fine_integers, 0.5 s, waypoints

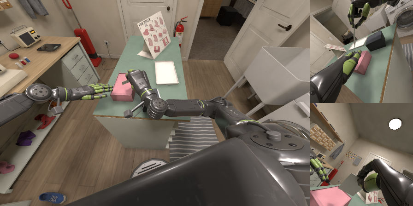R 500 -36 1068, 83 19 -53, 51 11 85, 0, tips 15 42 123, 23 52 125, 7 53 124, -10 43 56, -22 42 51. L 514 159 949, 9 -21 -97, -37 90 -23, 30, tips 55 -104 74, 27 -144 97, 4 -154 101, -18 -145 97, -40 -123 85. Base. Head -19 54. Camera 93 -23 1404, 56 -19 -81, -32 -95 0
50046,-3627,106829,14508,18034,10103,0,1535,4181,12252,2278,5237,12454,694,5279,12379,-996,4259,5630,-2205,4188,5123,51378,15937,94865,-5988,30179,-3515,3002,5532,-10365,7423,2710,-14360,9677,446,-15374,10143,-1777,-14504,9747,-4021,-12320,8480,0,0,0,-3305,9376

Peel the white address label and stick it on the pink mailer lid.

50393,-1389,107726,15802,16458,9162,0,1645,5270,11856,2146,4571,12173,594,4579,12079,-1000,4314,5568,-2169,4200,5152,51385,16074,94918,-6000,30175,-3507,3028,5477,-10387,7430,2772,-14332,9695,451,-15387,10134,-1758,-14488,9765,-4029,-12320,8477,12,24,3,-3300,9375
